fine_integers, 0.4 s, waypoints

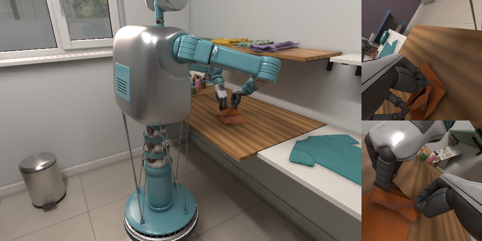R 475 -122 844, 1 18 -98, 30 94 18, 0, tips 17 42 122, 21 55 124, 5 52 123. L 386 -100 847, 15 6 -99, 31 95 11, 0, tips 12 -49 122, 22 -47 124, 4 -49 126. Base. Camera -500 -982 1328, 51 75 -41, 82 -57 -2
47527,-12200,84418,-4779,-30721,-2828,0,1655,4247,12234,2093,5466,12431,488,5225,12322,38622,-10034,84706,4804,29633,1296,0,1178,-4920,12198,2210,-4661,12446,383,-4923,12572,0,0,0

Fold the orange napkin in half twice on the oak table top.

46803,-14288,83478,-4761,-30689,-3339,0,2031,7303,10530,1985,3324,11379,484,4440,11879,37956,-12130,83738,4833,29493,1971,0,2060,-7911,10339,1780,-2399,11163,518,-3385,11720,2,1,0
